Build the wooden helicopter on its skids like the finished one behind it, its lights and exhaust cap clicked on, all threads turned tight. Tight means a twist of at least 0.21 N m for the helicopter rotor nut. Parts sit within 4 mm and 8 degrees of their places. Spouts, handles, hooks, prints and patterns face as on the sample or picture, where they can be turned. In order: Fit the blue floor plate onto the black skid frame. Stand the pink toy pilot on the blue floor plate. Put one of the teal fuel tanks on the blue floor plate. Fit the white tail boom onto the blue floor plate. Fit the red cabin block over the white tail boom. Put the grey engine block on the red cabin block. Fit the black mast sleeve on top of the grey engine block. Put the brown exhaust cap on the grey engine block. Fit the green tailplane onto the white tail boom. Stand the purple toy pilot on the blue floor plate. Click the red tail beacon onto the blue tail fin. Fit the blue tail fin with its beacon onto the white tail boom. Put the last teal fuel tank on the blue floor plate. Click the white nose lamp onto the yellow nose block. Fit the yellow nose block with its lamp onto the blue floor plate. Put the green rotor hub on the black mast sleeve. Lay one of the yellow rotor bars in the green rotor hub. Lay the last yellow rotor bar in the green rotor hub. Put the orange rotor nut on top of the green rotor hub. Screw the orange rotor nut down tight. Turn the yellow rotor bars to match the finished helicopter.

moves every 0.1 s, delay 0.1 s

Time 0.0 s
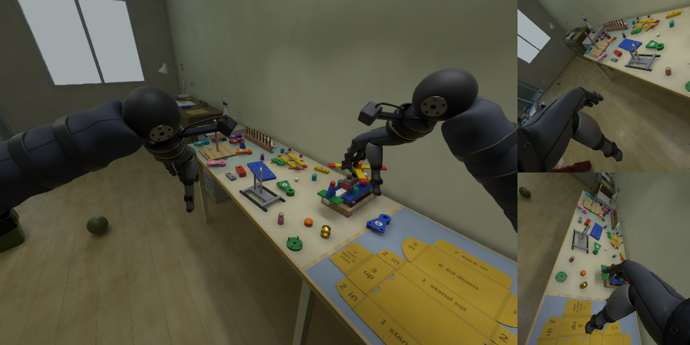C529 R562562356500600500479500598096t515488623i521606624m504606625r487607622l472604602e619565299 L465567347500600500521500402096t515512623i521394624m504394625r487393622l472396602e402543285 E489529

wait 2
Re502498498 Le499498500
R500501500e503495496 L500501500e498496500
Re505493494 Le498495500
Re505491493 Le497494500
Re506489493 Le497492500
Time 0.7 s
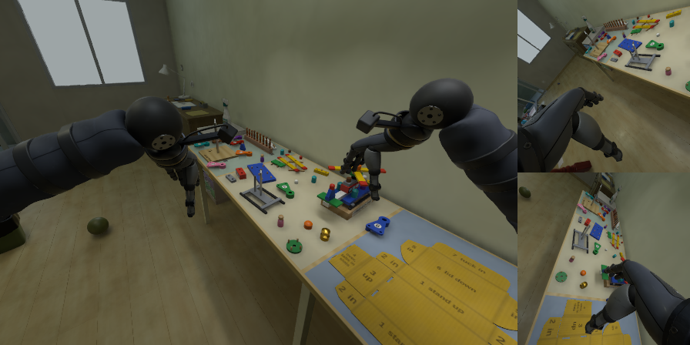C529 R562567356500600500479500598096t515488623i521606624m504606625r487607622l472604602e621567297 L465572347500600500521500402096t515512623i521394624m504394625r487393622l472396602e401546285 E489529

Re506488492 Le497491500
Re506487491 Le497492500
Re506485491 Le497490500
Re506485491 Le497490500
Re505486492 Le498491500
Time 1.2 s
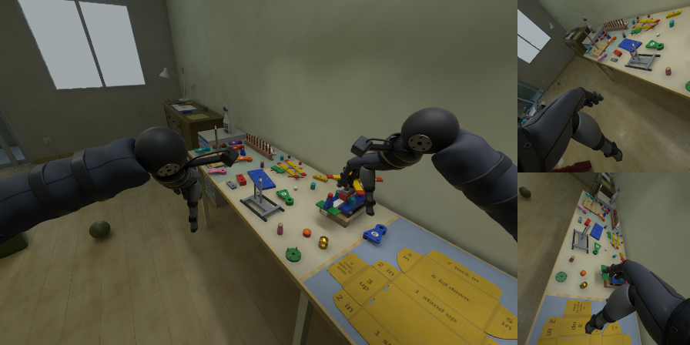C529 R562577356500600500479500598096t515488623i521606624m504606625r487607622l472604602e623571293 L465582347500600500521500402096t515512623i521394624m504394625r487393622l472396602e400551285 E489529

Re504487493 Le499492499
R500499500e504490495 L500500500e499494500
Re502492496 L500498500e499495499
Le498496499
hold
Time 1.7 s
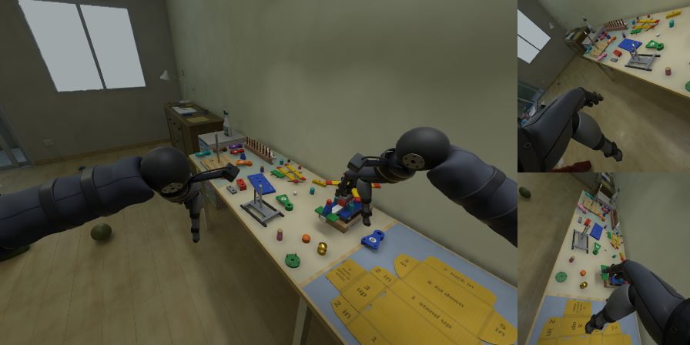C529 R562584356500600500479500598096t515488623i521606624m504606625r487607622l472604602e625572290 L465589347500600500521500402096t515512623i521394624m504394625r487393622l472396602e399554285 E489529

hold
hold
E501502
E509518
E523546
E536572
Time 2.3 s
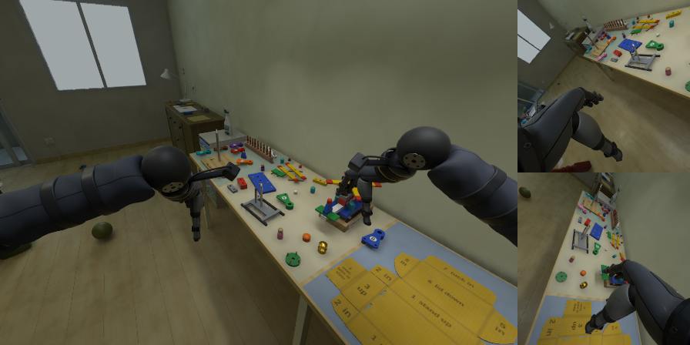C530 R563583356500600500480500598096t515488623i521606624m504606625r487607622l472604602e626571289 L466588348500600500521500402096t515512623i521394624m504394625r487393622l472396602e400554286 E489530

E541582
E535570
hold
hold
hold
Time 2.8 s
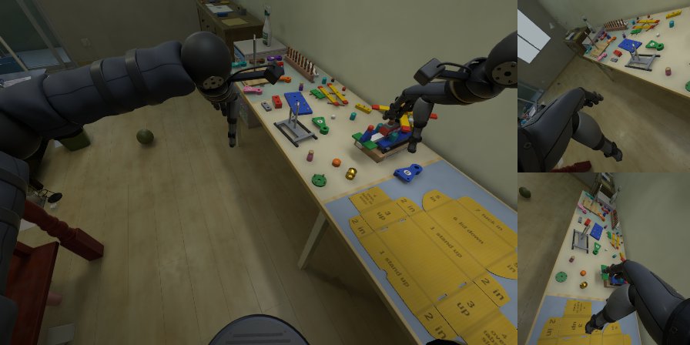C551 R585575347500600500497500600096t515488623i521606624m504606625r487607622l472604602e635563269 L488580356500600500503500400096t515512623i521394624m504394625r487393622l472396602e412546307 E499550

hold
hold
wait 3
Li501500500r500505501
Lm501500500r500528499l501515506
Li502500500m502500500r501560477l505546502
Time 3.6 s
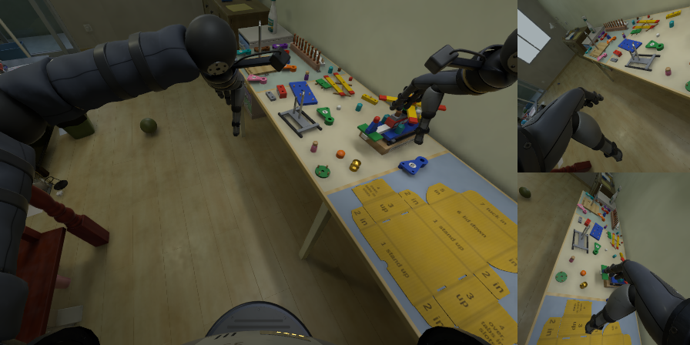C552 R586575346500600500499500600096t515488623i521606624m504606625r487607622l472604602e636562268 L490580356500600500502500400096t515512623i522394624m504394625r488396622l472396602e413545308 E500552

Lr502559452l507563478
Lr504534448l506547454
Lr502508467l504519457
Ll500501478
Ll501500496
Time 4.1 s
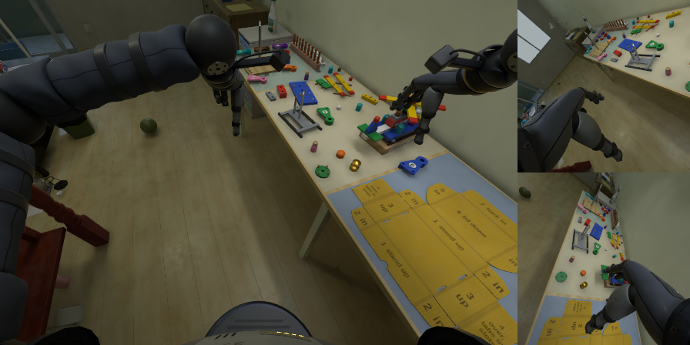C552 R586575346500600500499500600096t515488623i521606624m504606625r487607622l472604602e636562268 L490580356500600500502500400096t515512623i523394624m506394625r490460568l479462563e413545308 E500552

Lr500500499l501500498
Ri501500500r500495501
Rm501500500r500472499l501485506
Ri502500500m502500500r501440477l505454502
Rr502441452l507437478 Ll500499499
Rr505466447l506453454
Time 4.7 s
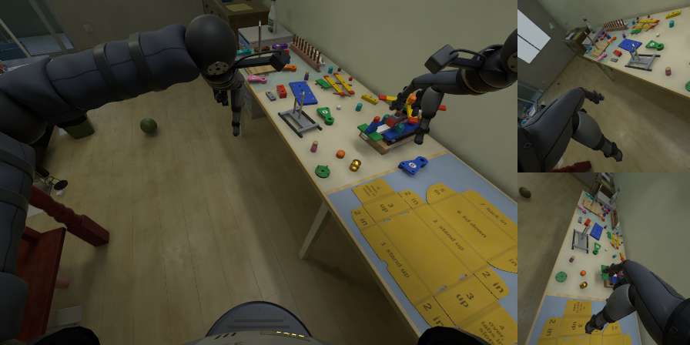C552 R586575346500600500499500600096t515488623i523605624m506606625r488548600l474557604e636562268 L490580356500600500502500400096t515512623i523394624m506394625r490460566l479461560e413545308 E500552

Rr503492468l504481457
Rr500500492l500499478
Rr500500498l501500496
R497500499r499501498l501501498
R490500496500498500500
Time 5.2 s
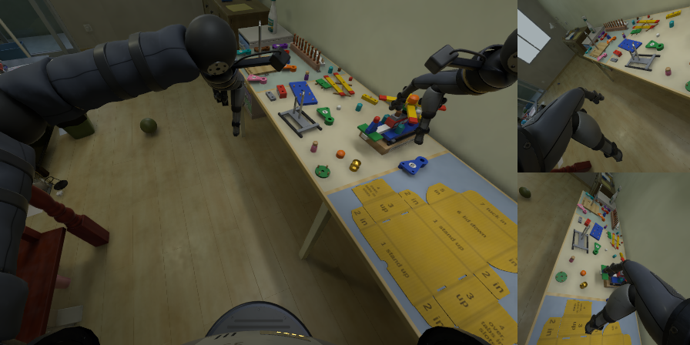C552 R586575346500600500499500600096t515488623i523606624m506606625r490540568l479538562e636562268 L490580356500600500502500400096t515512623i523394624m506394625r490460566l479461559e413545308 E500552

R481500493500496500500l500500498
R470500490500494500500l500500499
R461500487500493500500
R455500485500492500500
R452499484500491500500
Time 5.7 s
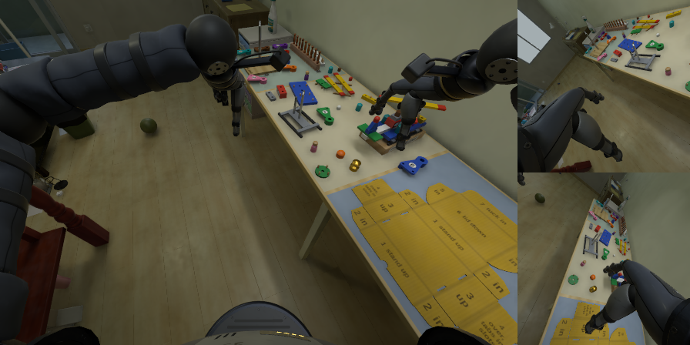C552 R571575341500600500489500599096t515488623i523606624m506606625r490541566l479539560e633564273 L490580356500600500502500400096t515512623i523394624m506394625r490460566l479461559e413545308 E500552

R451499484500491500500e482502528
R451500484500491500500
R451500484500491500500
R453500484499491500500
R456500486499492501500
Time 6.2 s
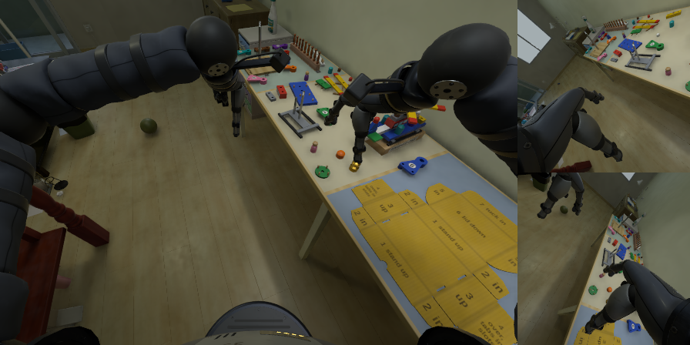C552 R543575331500600500471500596096t515488623i523606624m506606625r490541566l479539560e619567292 L490580356500600500502500400096t515512623i523394624m506394625r490460566l479461559e413545308 E500552

R463499488500493501500e480492521
R473500491500495500500e488487514
R484500494500497500500e493490508 L500500499
R493500497e496498504
R498499499
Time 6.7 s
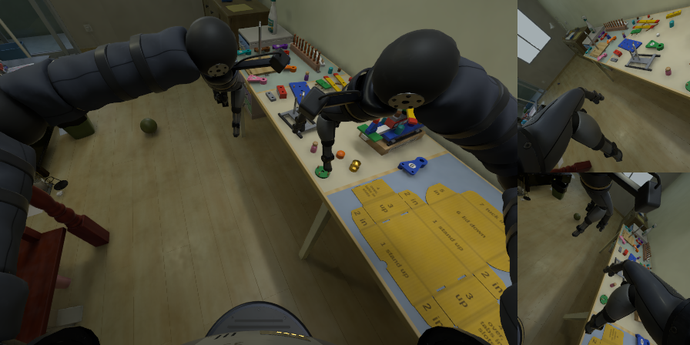C552 R530575326500600500463500593096t515488623i523606624m506606625r490541566l479539560e612563299 L490580356500600500502500400096t515512623i523394624m506394625r490460566l479461559e413545308 E500552

hold
hold
R500500500500499500500
hold
hold
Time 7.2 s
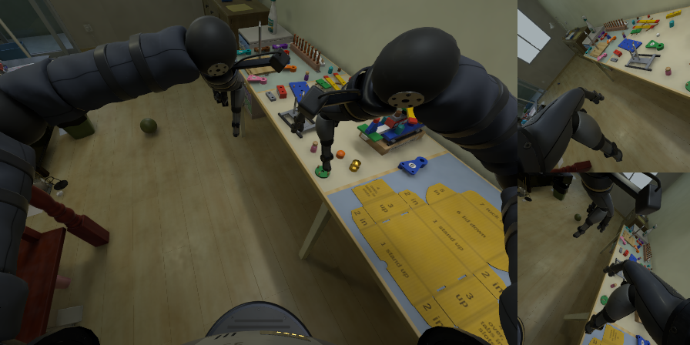C552 R530575326500600500462500593096t515488623i523606624m506606625r490541566l479539560e611563300 L490580356500600500502500400096t515512623i523394624m506394625r490460566l479461559e413545308 E500552

B500500503
B500500514
B500500532
R498500500 L498500500 B500500549
R496500500 L496500500 B500500560
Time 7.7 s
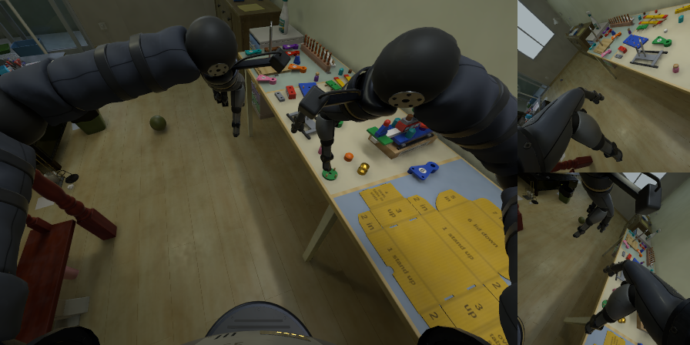C552 R530575326500600500462500593096t515488623i523606624m506606625r490541566l479539560e612563297 L489580356500600500502500400096t515512623i523394624m506394625r490460566l479461559e414545310 E500552

B500500563
B500500560
B500500550
B500500534
B500500516
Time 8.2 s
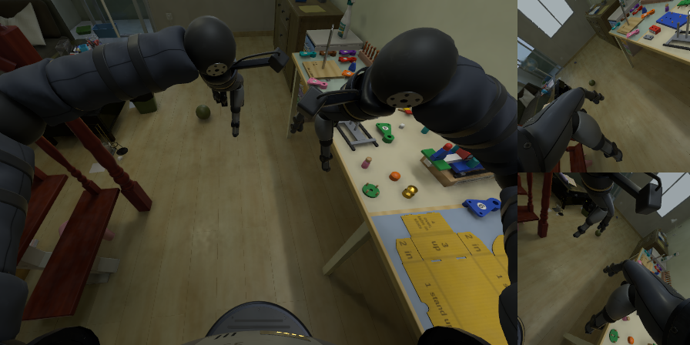C552 R529575326500600500462500593096t515488623i523606624m506606625r490541566l479539560e612563298 L489580356500600500502500400096t515512623i523394624m506394625r490460566l479461559e414545309 E500552

R503500499 L503500500 B501500503
B505500498
B509500497
B513500497
B517500497
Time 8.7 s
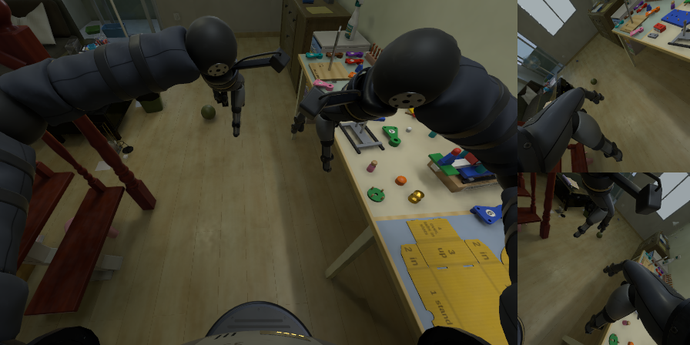C552 R530575326500600500462500593096t515488623i523606624m506606625r490541566l479539560e611563299 L490580356500600500502500400096t515512623i523394624m506394625r490460566l479461559e413545308 E500552

R499500501 B522500497
B525500497
B529500496
B533500495
B537500495
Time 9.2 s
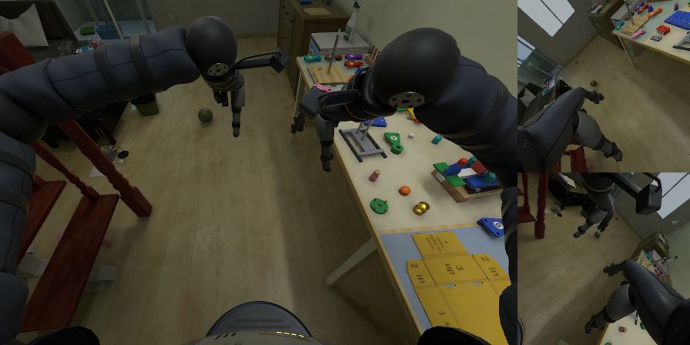C552 R530575326500600500462500593096t515488623i523606624m506606625r490541566l479539560e611563300 L490580356500600500502500400096t515512623i523394624m506394625r490460566l479461559e413545309 E500552

B540500494
B543500494
B546500493
B550500493
B553499492
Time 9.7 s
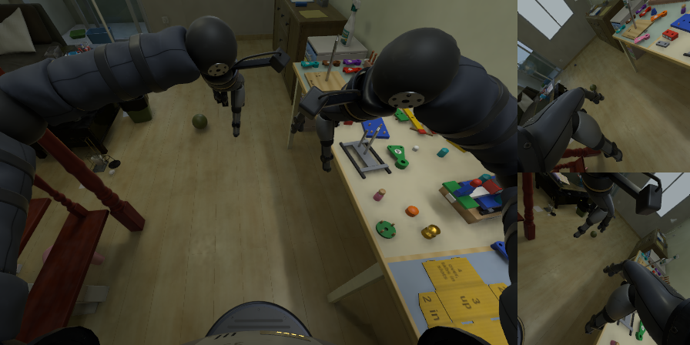C552 R530575326500600500462500593096t515488623i523606624m506606625r490541566l479539560e611563297 L490580356500600500502500400096t515512623i523394624m506394625r490460566l479461559e413545305 E500552

B556499492
B558499493
B561500494
B563500493
B565499491
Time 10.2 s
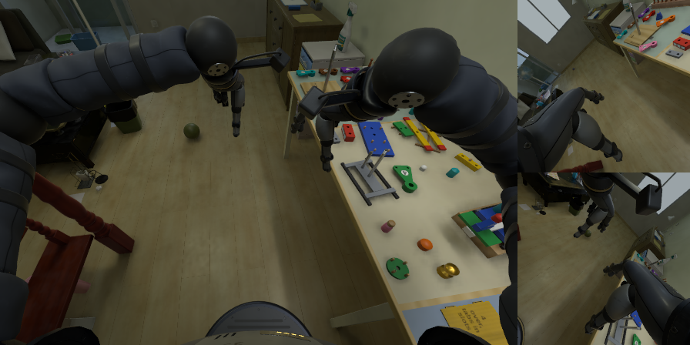C552 R530575326500600500462500593096t515488623i523606624m506606625r490541566l479539560e611563297 L490580356500600500502500400096t515512623i523394624m506394625r490460566l479461559e413545305 E500552

B567499489
B570499491
B571499492
B572499491
B573499491
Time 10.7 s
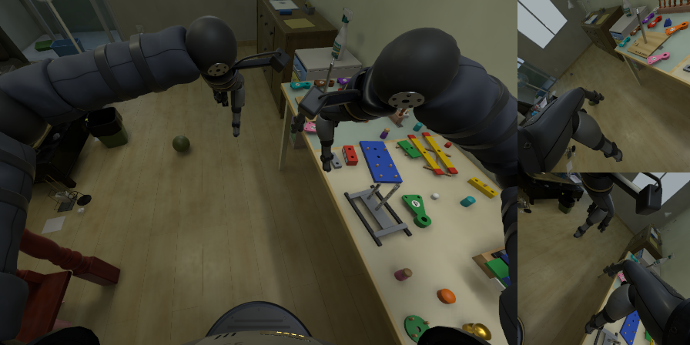C552 R530575326500600500462500593096t515488623i523606624m506606625r490541566l479539560e611563296 L490580356500600500502500400096t515512623i523394624m506394625r490460566l479461559e413545304 E500552

B574499491
B575499491
B576499491
B576499490
B575499490
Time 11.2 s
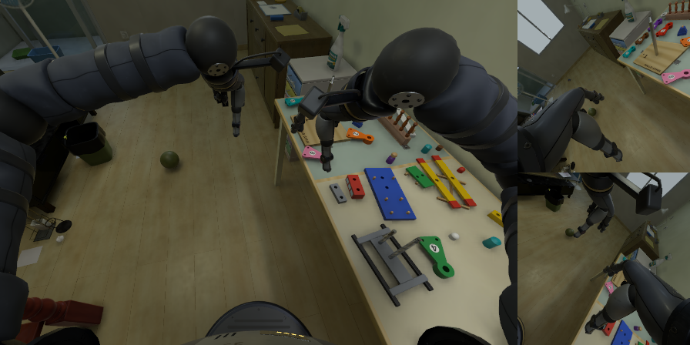C552 R530575326500600500462500593096t515488623i523606624m506606625r490541566l479539560e611563299 L490580356500600500502500400096t515512623i523394624m506394625r490460566l479461559e413545308 E500552

B575500491
B575500491
B575499489
B574499488
B573499491
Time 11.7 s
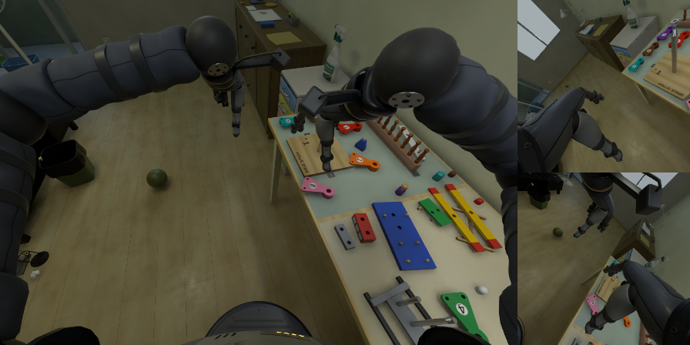C552 R530575326500600500462500593096t515488623i523606624m506606625r490541566l479539560e611563299 L490580356500600500502500400096t515512623i523394624m506394625r490460566l479461559e413545308 E500552

B571500492
B569500491
B568499490
B566499489
B564500492
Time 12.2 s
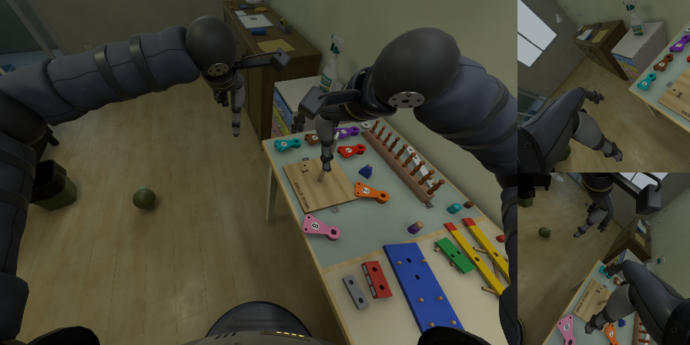C552 R530575326500600500462500593096t515488623i523606624m506606625r490541566l479539560e611563296 L490580356500600500502500400096t515512623i523394624m506394625r490460566l479461559e413545304 E500552

B562500493
B560500492
B557499491
B554500492
B551500494
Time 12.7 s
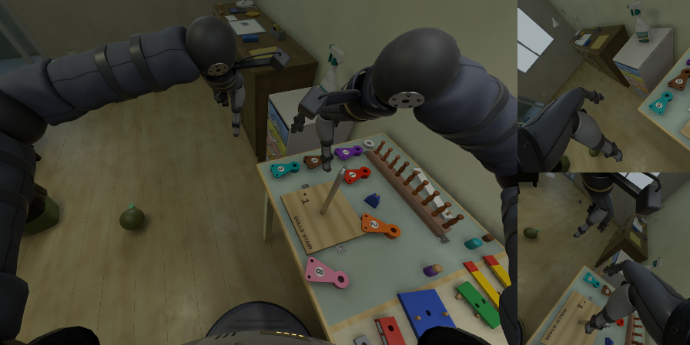C552 R530575326500600500462500593096t515488623i523606624m506606625r490541566l479539560e611563299 L490580356500600500502500400096t515512623i523394624m506394625r490460566l479461559e413545308 E500552

B548500494
B544500493
B541500494
B538500494
B534500495
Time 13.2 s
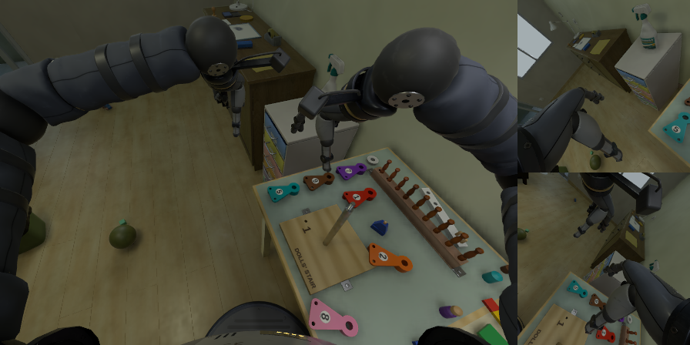C552 R530575326500600500462500593096t515488623i523606624m506606625r490541566l479539560e611563299 L490580356500600500502500400096t515512623i523394624m506394625r490460566l479461559e413545308 E500552

B530500496
B526500496
B523500496
B519500497
B515500498
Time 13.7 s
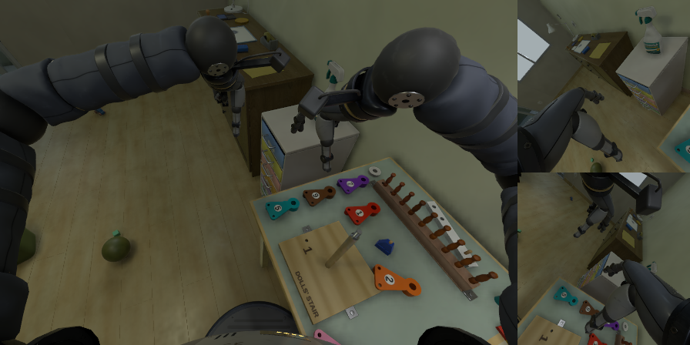C552 R530575326500600500462500593096t515488623i523606624m506606625r490541566l479539560e611563298 L490580356500600500502500400096t515512623i523394624m506394625r490460566l479461559e413545307 E500552

B510500499
B506500499
hold
B501500497
B500500493
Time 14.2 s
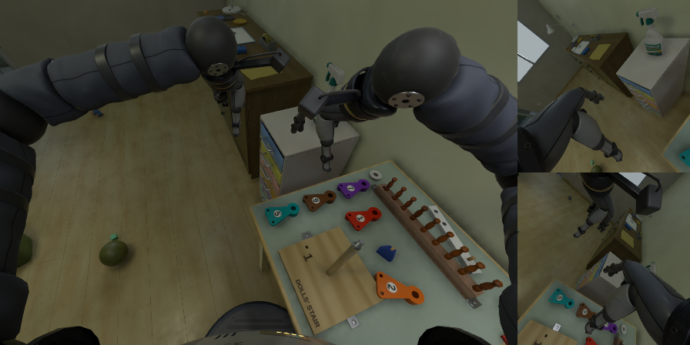C552 R530575326500600500462500593096t515488623i523606624m506606625r490541566l479539560e611563300 L490580356500600500502500400096t515512623i523394624m506394625r490460566l479461559e413545308 E500552

B500500486
B500500480
B500500475
R501500500 B500500470
L501500500 B500500464
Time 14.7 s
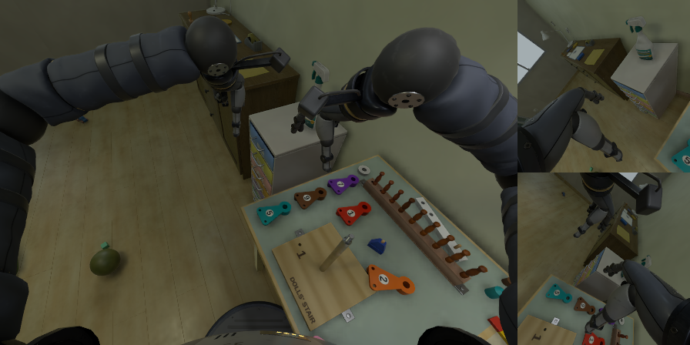C552 R530575326500600500462500593096t515488623i523606624m506606625r490541566l479539560e610563301 L490580356500600500502500400096t515512623i523394624m506394625r490460566l479461559e412545307 E500552

R501500500 B500500459
B500500454
B500500449
L501499499 B500500445
R501500499500501500500 B500500441
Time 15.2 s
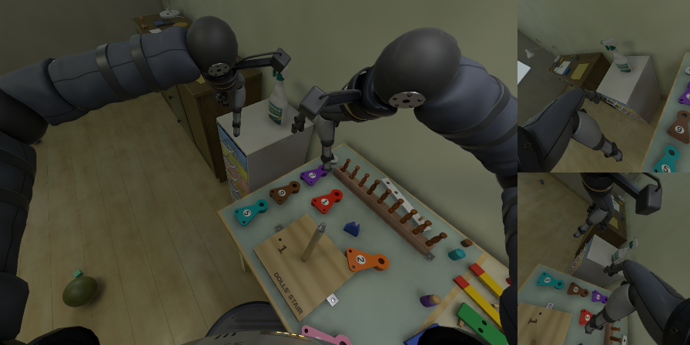C552 R530575326500600500462500593096t515488623i523606624m506606625r490541566l479539560e612563299 L490580356500600500502500400096t515512623i523394624m506394625r490460566l479461559e413545308 E500552

B500500437
B500500433
L501500500 B500500430
B500500427
B500500424
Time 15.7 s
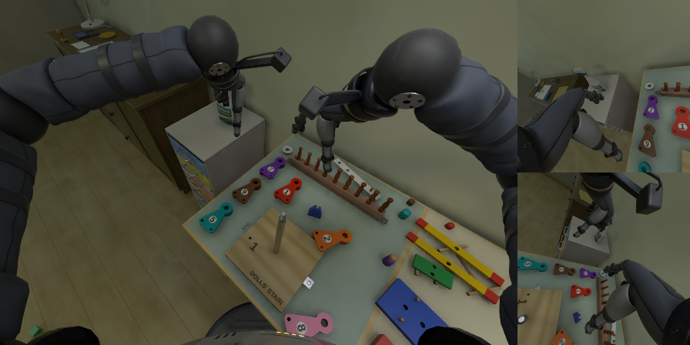C552 R530575326500600500463500593096t515488623i523606624m506606625r490541566l479539560e609563302 L490580356500600500502500400096t515512623i523394624m506394625r490460566l479461559e411545306 E500552

B500500421
B500500419
B500500417
B500500416
B500500414
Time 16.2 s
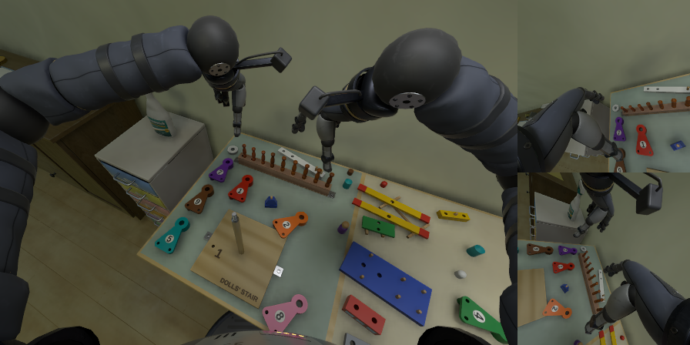C552 R530575326500600500463500593096t515488623i523606624m506606625r490541566l479539560e612563299 L490580356500600500502500400096t515512623i523394624m506394625r490460566l479461559e414545308 E500552

B500500414
B500500414
B500500414
R500499499 B500500414
B500500415
